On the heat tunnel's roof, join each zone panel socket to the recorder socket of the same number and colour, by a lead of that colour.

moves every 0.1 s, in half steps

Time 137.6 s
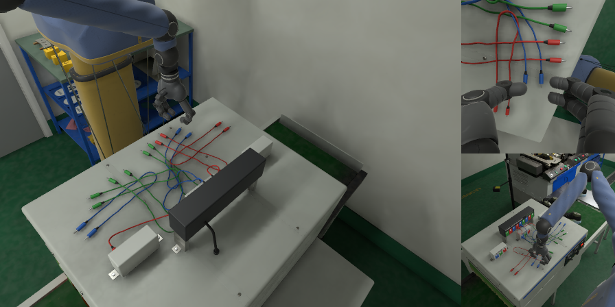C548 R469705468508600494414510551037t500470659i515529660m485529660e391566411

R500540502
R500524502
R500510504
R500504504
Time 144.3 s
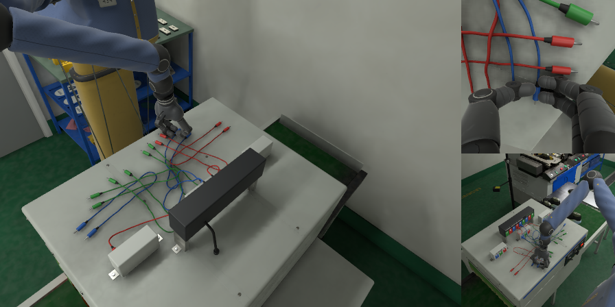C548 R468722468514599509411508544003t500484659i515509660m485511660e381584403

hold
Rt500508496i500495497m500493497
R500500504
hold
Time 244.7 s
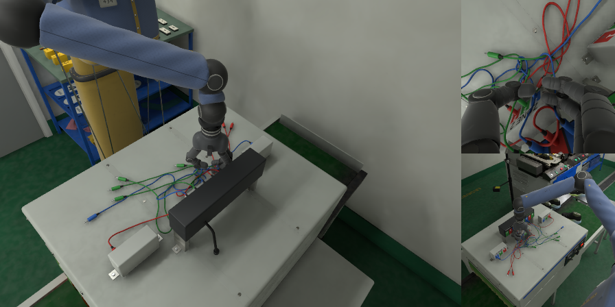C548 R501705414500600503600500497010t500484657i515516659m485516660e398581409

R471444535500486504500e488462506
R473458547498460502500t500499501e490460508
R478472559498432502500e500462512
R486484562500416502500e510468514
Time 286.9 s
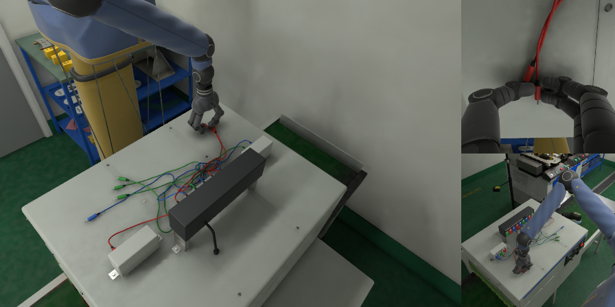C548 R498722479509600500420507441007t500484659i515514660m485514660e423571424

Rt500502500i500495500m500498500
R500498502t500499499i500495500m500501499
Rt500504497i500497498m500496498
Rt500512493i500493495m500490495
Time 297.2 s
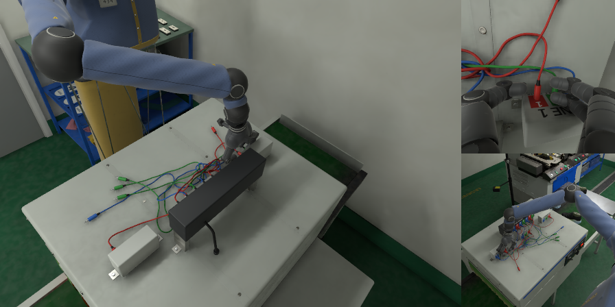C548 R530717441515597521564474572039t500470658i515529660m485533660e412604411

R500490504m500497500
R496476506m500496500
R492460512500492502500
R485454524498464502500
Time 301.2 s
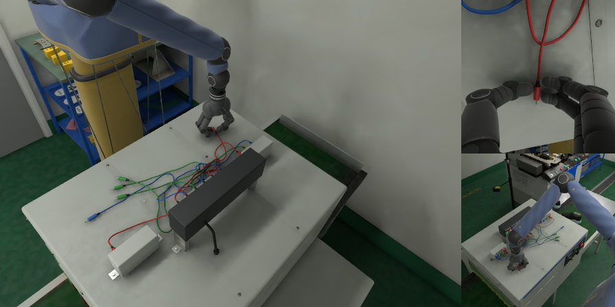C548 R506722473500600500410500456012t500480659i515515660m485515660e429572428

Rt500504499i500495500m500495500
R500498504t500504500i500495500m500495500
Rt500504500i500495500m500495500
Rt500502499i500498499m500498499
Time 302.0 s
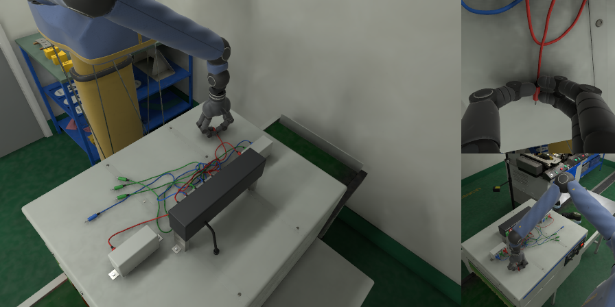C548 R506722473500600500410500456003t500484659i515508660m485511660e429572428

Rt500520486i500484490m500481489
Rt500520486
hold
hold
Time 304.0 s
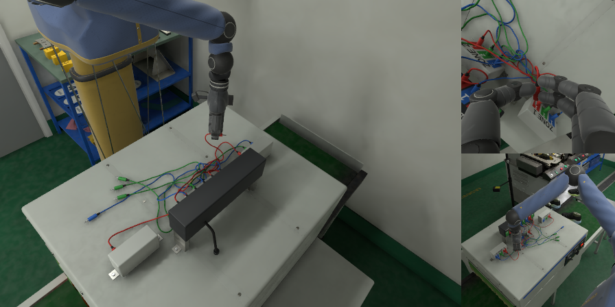C548 R506694441499598481503519598002t500485659i515508661m485511661e415564422

R508484442488592502500e553472545
R508490434490588504500e555488541
R512500422492570504500e549500533
R518510416494548504500e543522519
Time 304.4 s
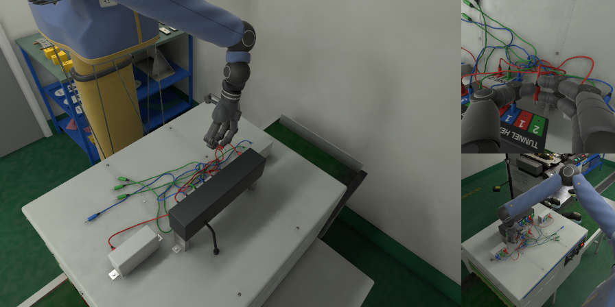C548 R508693424483596480561526575002t500485659i515508661m485511661e424559430

R526520431496524502500e538538509
R531528455498508500500e538540509
R527520475
R518508488
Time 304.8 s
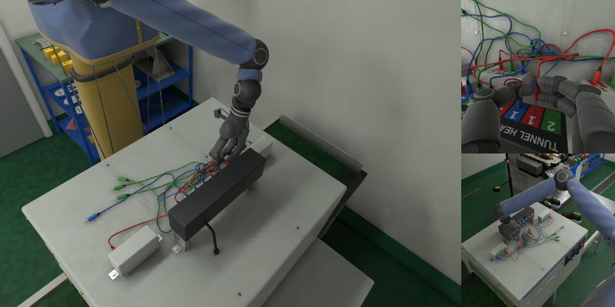C548 R513698415481596481566527570002t500485659i515508661m485511661e431565432

R510498496
R504498500
hold
hold
hold
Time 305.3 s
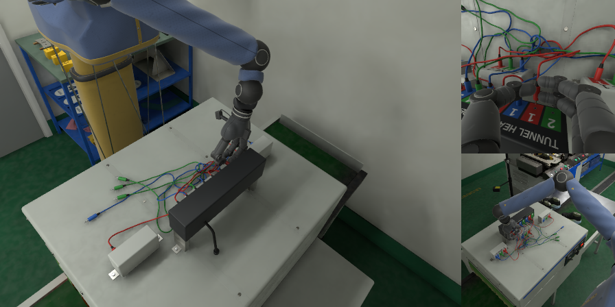C548 R515698414481596480566527570002t500485659i515508661m485511661e432566432

R502496502
R506496498500500502500
R506496496
R508496496
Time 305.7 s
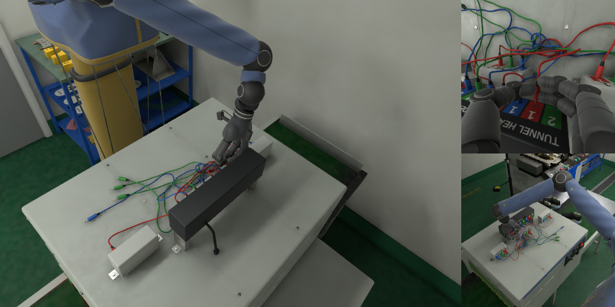C548 R516698413480596480566528570002t500485659i515508661m485511661e433567433

R506496496
R506498496
R506498496
R508498496
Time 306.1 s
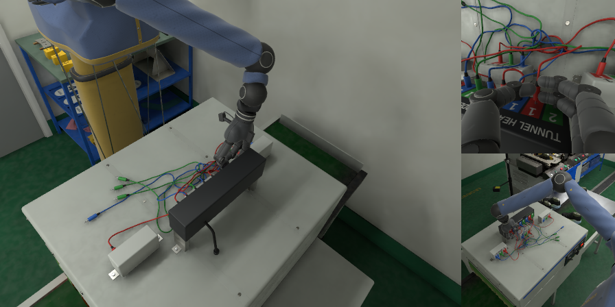C548 R517698411480596480566528570002t500485659i515508661m485511661e434568434

R510496496
R510496496
R510498494
R510498492
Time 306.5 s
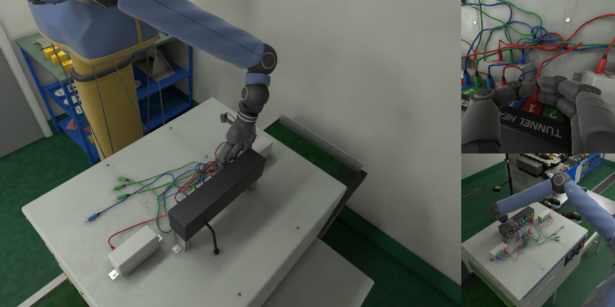C548 R518698410480596481566528570002t500485659i515508661m485511661e435569434

R512498492
R512496492
R514496490500500500500
hold
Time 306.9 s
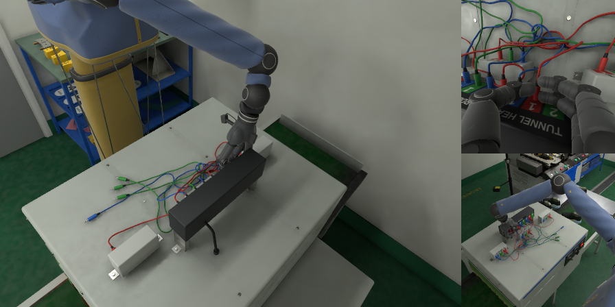C548 R519698409480596480565528571002t500485659i515508661m485511661e436570435

hold
R510498494
R506496496
R506496498
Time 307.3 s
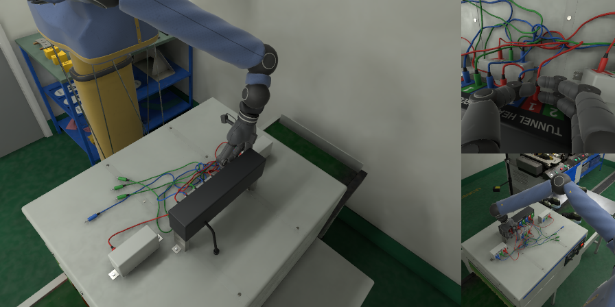C548 R519698409480596480565528571002t500485659i515508661m485511661e436570435

R504496500
R504496502
hold
hold
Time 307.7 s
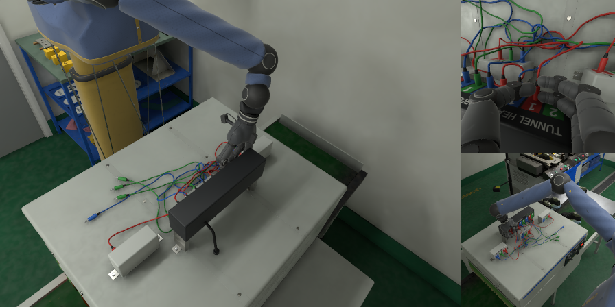C548 R519698409480596480565528571002t500485659i515508661m485511661e436569434

R502496504t500519487i500486490m500483490
R500496504t500507495i500498495m500495495
Rt500493499i500514498m500511498
Rt500485500i500514499m500514499
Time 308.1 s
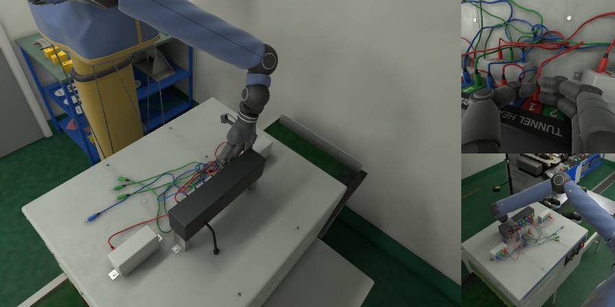C548 R519698409480596480565528571004t500485658i515510659m485512659e435569434

R500496506t500483501i500520501m500518500
R500492506t500490500i500512501m500517501
R498478506m500514501
R488464508500496500500e492476504
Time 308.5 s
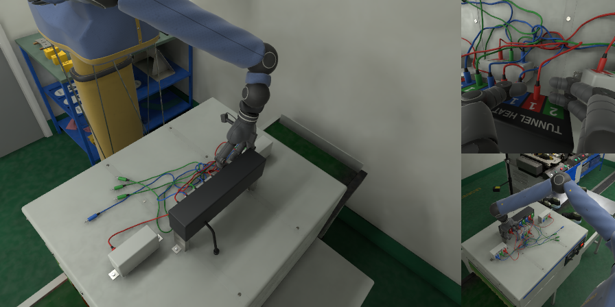C548 R519696410480596480565528571038t500469658i515528660m485532660e435568434

R458458507502474500500t500501500
R426460506504448498500m500497500
R408476502508428496500m500494500
R408494500510414496500m500494500e379460447
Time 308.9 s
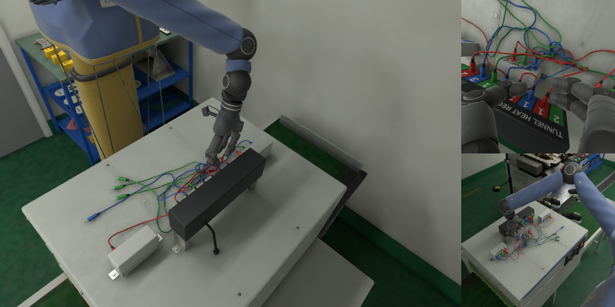C548 R509690410487597478546526585039t500470658i515529660m485534660e417556428

R418508500512410498500m500496500e387472455
R432512502512410500500e397482463
R438512502510410502500e403490467
R436510502510408504500e409492470
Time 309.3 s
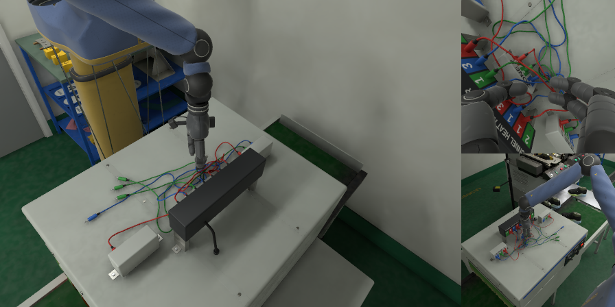C548 R490692410503598482475518595036t500470659i515529660m485529660e394549420

R436508502510410504500e419494476
R438508500508410506500e431494482
R438508500508410508500e446494489
R440508500506408508500e458490495
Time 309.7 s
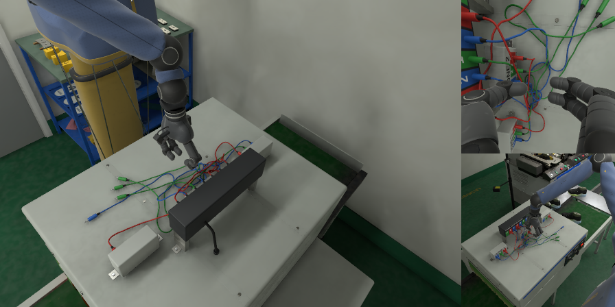C548 R479694409507599491427512567036t500470659i515529660m485529660e379547417

R442510500504406510500e468494497
R444508501502408510500e470506491
R442510504502410510500e468516485
R440510502500410510500e468520483
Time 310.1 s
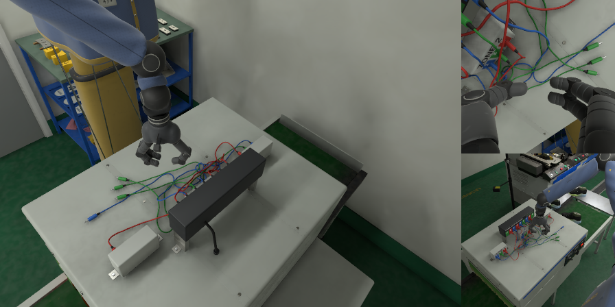C548 R465697409504600499400504498036t500470659i515529660m485529660e372546416

R436510500498410512500e470520485
R434512502496408510500e468522485
R432512504494408510500e455526481
R426514504492410508500e433552468
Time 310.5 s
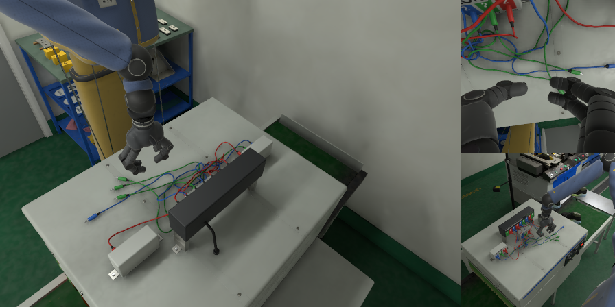C548 R451700408498600497423497437036t500470659i515529660m485529660e363549413

R420520502492412508500e407584456
R416526500492418506500e391606455
R426534500494440504500e403606463
R446534501496464504500e427592472
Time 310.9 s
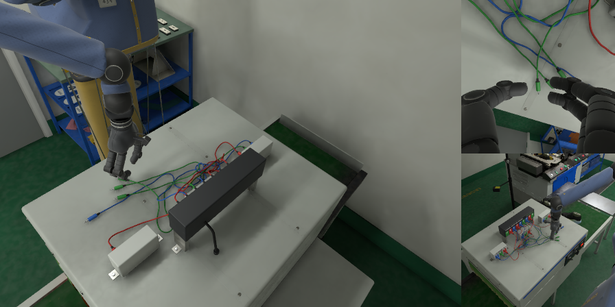C548 R434706408498600491469491405036t500470659i515529660m485529660e341568404

R472530505498484502500e459570481
R490524506e482548488
R500512504e494524494
R500504504
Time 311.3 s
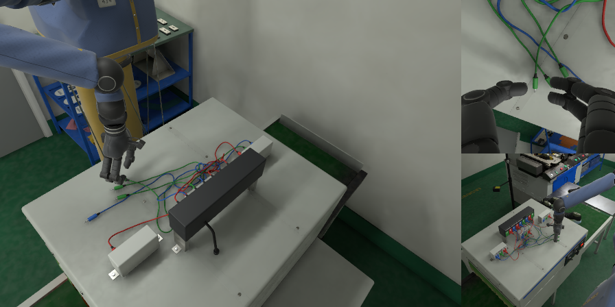C548 R431711408498599490476490404036t500470659i515529660m485529660e337578402

hold
hold
hold
hold
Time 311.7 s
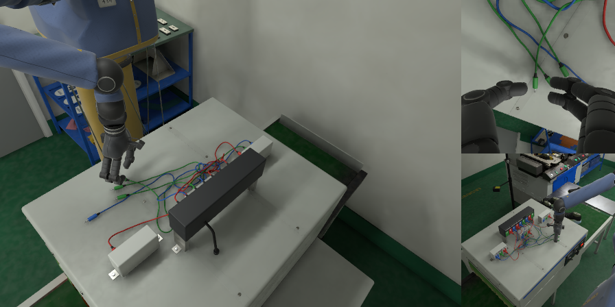C548 R430712408498599490475490404036t500470659i515529660m485529660e336578402

R502510504496498502500t500503500i500496500m500496500
R504522504494498504500t500504500i500495500m500495500
R504530504492496504500m500495500e518532490
R502530504t500503500i500495500m500495500e502550488
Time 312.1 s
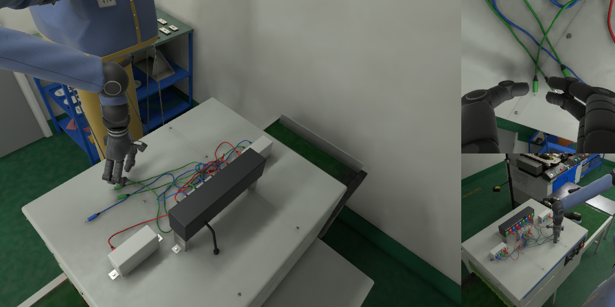C548 R431716408496599486477486404029t500474659i515525660m485524660e340580401

R498530504496498500500t500503500i500495500m500495500
R498522502t500503500m500495500
R500512504t500503500i500495500m500495500
R500506504t500504500i500495500m500495500
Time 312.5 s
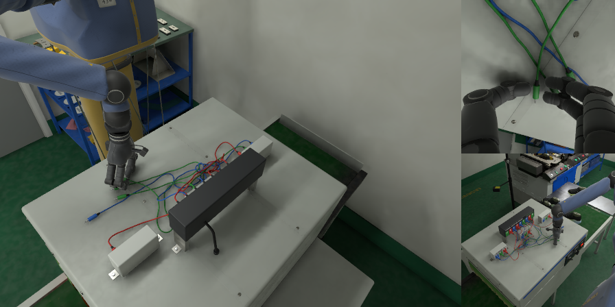C548 R431721408496599485478484404020t500477659i515520660m485519660e341586399

Rt500504500m500495500
Rt500504500i500496500m500495500
Rt500504500i500496501m500495500
Rt500504499i500496500m500495500
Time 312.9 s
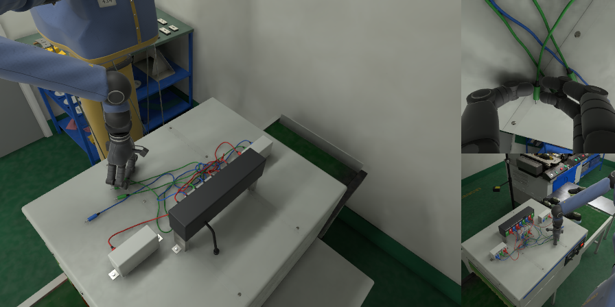C548 R431722408497599485478484404011t500481659i515515660m485514660e341586399

R500498504t500505499i500495500m500495500
Rt500501500i500495500m500499500
Rt500499500i500495500m500501500
Ri500495501
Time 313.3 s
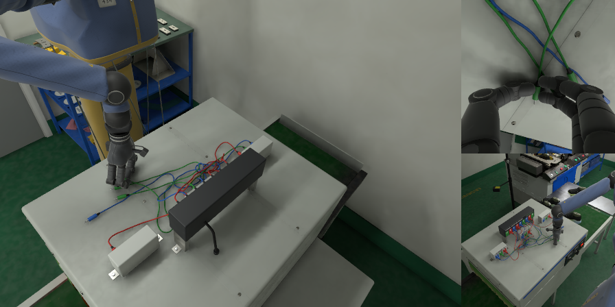C548 R431722408497599485478484404005t500483659i515509660m485511660e341586399

Rt500504498i500498499m500496499
Rt500505498i500499498m500496498
Rt500505498i500499498m500496498
Rt500505498m500496498
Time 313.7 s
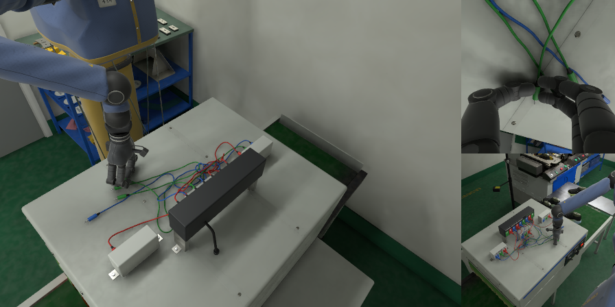C548 R431722408497599485478484404004t500484659i515509660m485511660e341586399

Ri500497498m500495498
Rt500506498i500496498
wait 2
R506480504t500507496i500495497m500493497
R514460504500506500500
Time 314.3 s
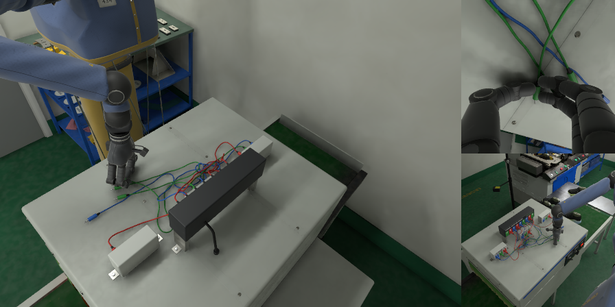C548 R431721408496599485478484404003t500484659i515509660m485511661e341586399

R530440507502526500500
R546430513506550498500t500508495i500494496m500492495
R558434516508572496500e544476505
R565444518508586494500e546484503
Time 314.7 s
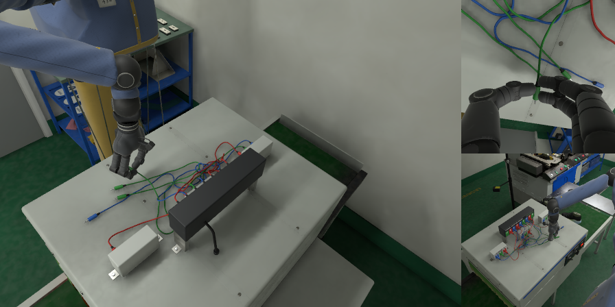C548 R440708410494599490448488415003t500484659i515509660m485511661e347580400

R565456518508592492500t500509494i500493496m500491495e540496501
R561466520506592490500
R557474521504592490500t500510494i500492496m500490495
R555476521502592488500
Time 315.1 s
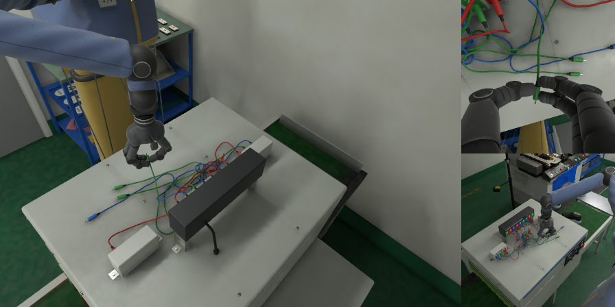C548 R453701413496600498406496466003t500484659i515509660m485511661e355580401

R555480521500590488500t500511493i500492495m500489494e518512498
R555480519500590488500e520508499
R555480521498592488500e524508499
R553480521496592488500t500513492i500491494m500488493e532510501
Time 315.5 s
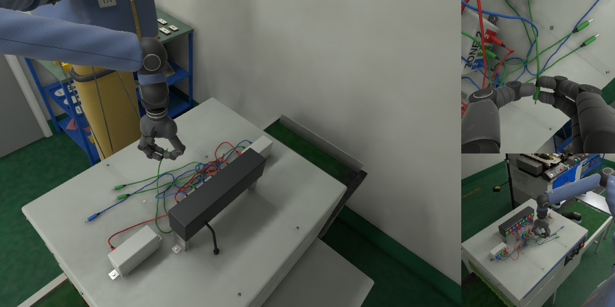C548 R465697417503600497405504531003t500484659i515509660m485511661e360581400

R551480521494590490500e542506503
R551482519492586492500e552504505
R555482521490586492500t500514491i500490493m500487492e566500508
R557482521490586494500e578494514
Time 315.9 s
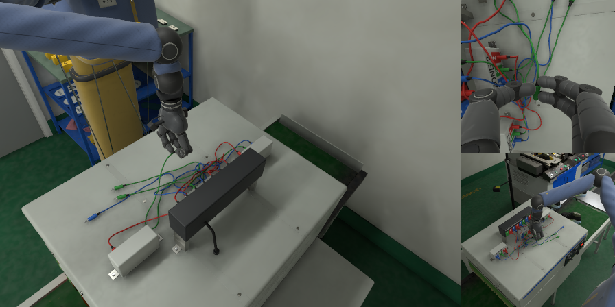C548 R474694419505599491436510576003t500485659i515509660m485511661e371581402

R557484523490586496500e593466528
R559484520490584496500t500515490i500489493m500486492e605438543
R563482520488586498500e617440553
R569484520488590500500t500516489i500488492m500485491e623476551
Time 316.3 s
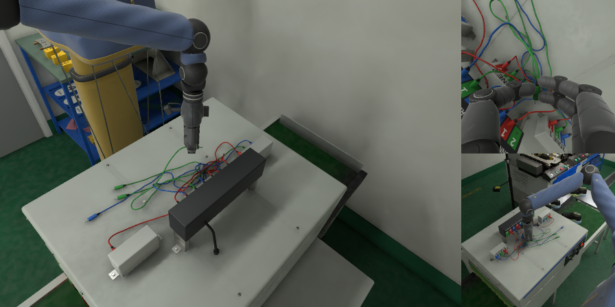C548 R488691423497598481501519598003t500485659i515509660m485511661e393570410

R576490518490588504500e629508551
R582496514490584504500e634518557
R586504510492570504500t500517489i500487492m500484490e628502569
R590512506494544502500e620480581
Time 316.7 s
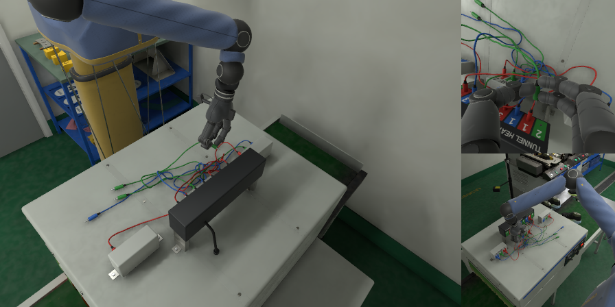C548 R502691425484597481550525583003t500485659i515509660m485511661e419571422

R582520496496522500500t500518488m500483490e606472583
R560526484e578484564
R537526477t500519487i500486491m500482489e547506535
R523518477500498498500e528518515
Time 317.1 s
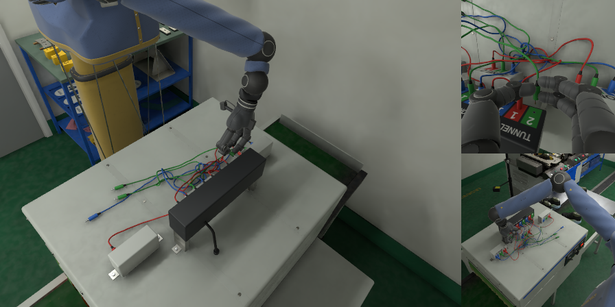C548 R519696423479596482562528573003t500485659i515509660m485511661e436567436

R514508484
R506502492
R502498500
hold
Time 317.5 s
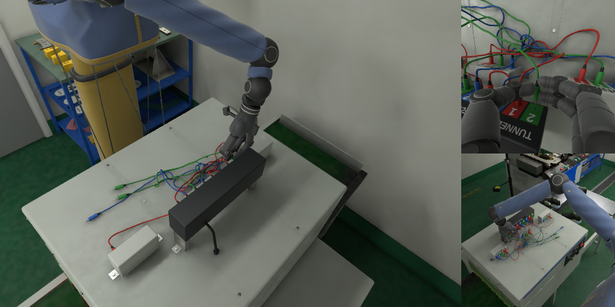C548 R521698420480596482562527574003t500485659i515509660m485511661e438568436

hold
hold
hold
hold
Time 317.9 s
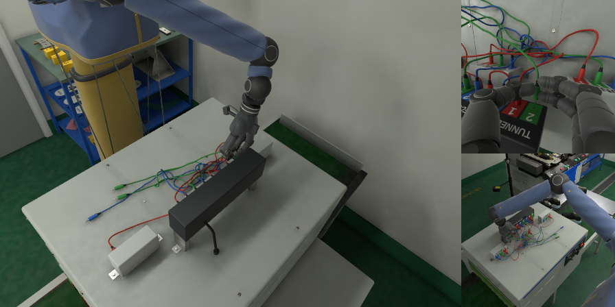C548 R521698420480596482562527574003t500485659i515509660m485511661e438568436

hold
hold
R498498504
hold
hold
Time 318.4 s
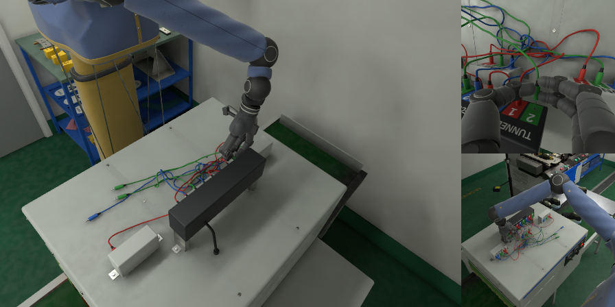C548 R520698420480596482562527574003t500485659i515509660m485511661e437568436

hold
R502496502500502500500
R506494500498506500500
R508494498498508500500
R508496498498504500500
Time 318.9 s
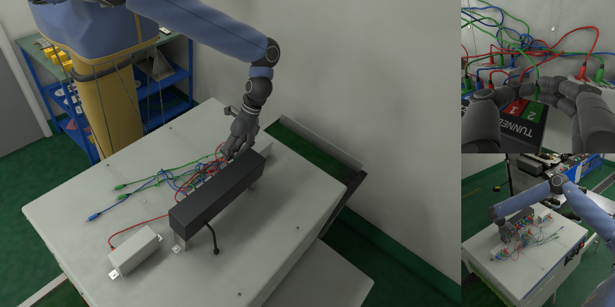C548 R521698419479596482564527571003t500485659i515509660m485511661e439569437

R508496498
R508496498
R508496496
R508498496
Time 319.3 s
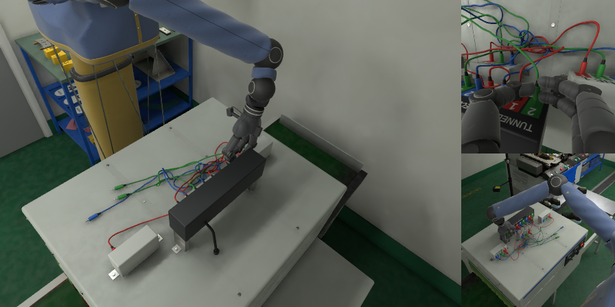C548 R523698418479596481564528571002t500485659i515508660m485511661e440569438

R508498496t500521486i500484490m500481489
R508496494
R508498494
R510498494
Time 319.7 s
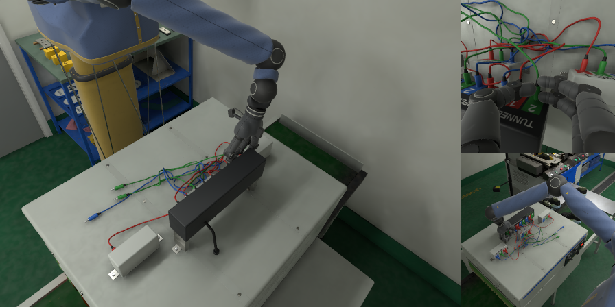C548 R524698416479596481564528571002t500485659i515508661m485511661e441570438

R512498492
R514498490
R512498492
hold
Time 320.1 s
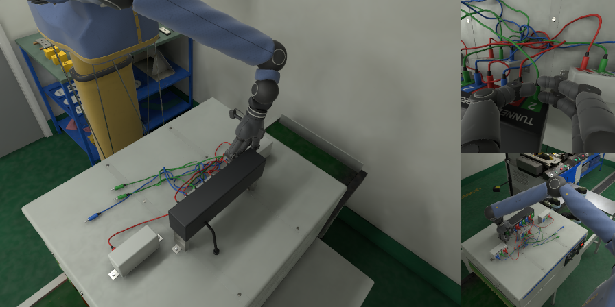C548 R525698416479596481564528571002t500485659i515508661m485511661e442571439

hold
R508496496
R504496498
R502496500
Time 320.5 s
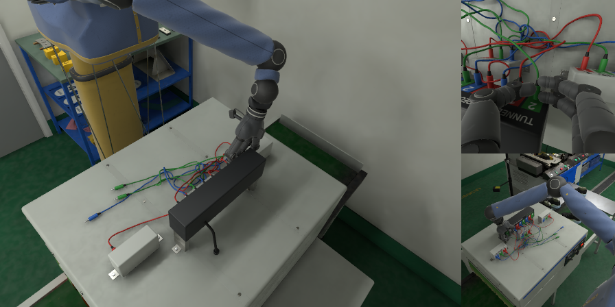C548 R525698416480596481564528571002t500485659i515508661m485511661e442571439

R502496502
R500496504
hold
hold
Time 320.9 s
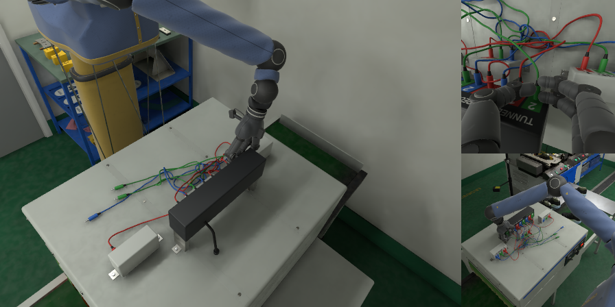C548 R525698416480596481564528571002t500485659i515508661m485511661e441571438

R498496504
hold
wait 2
Rt500520486m500481489
Rt500510493i500495494m500492494
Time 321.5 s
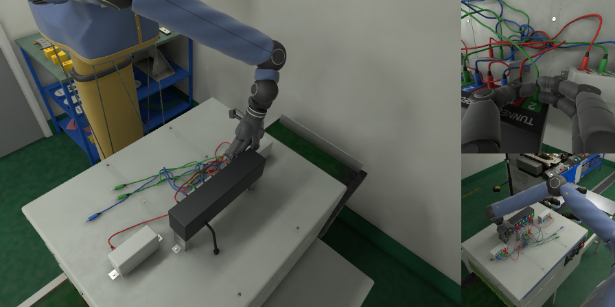C548 R525698416480596481564528571002t500485659i515508661m485511661e441570438

Rt500495499i500511498m500508498
Rt500485500i500514499m500514499
Rt500483501i500517500m500517500
Rt500488501i500514501m500515501
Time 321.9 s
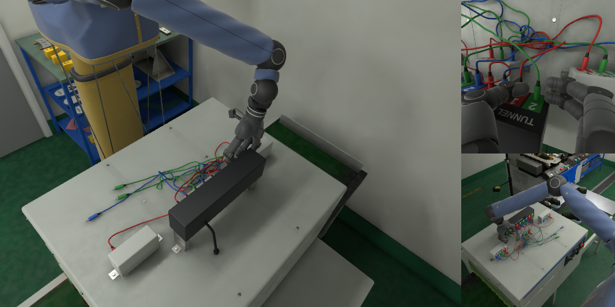C548 R525697416480596481564528571030t500471659i515523660m485525660e441570438

Rt500496499i500508500m500507500
Rt500499500m500502500
R500498504t500501500i500501500m500499500
hold
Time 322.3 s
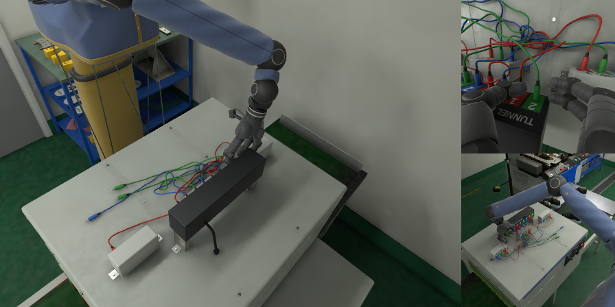C548 R525698416479596481564528571037t500469659i515529660m485529660e441571438

hold
hold
hold
hold
R498490504
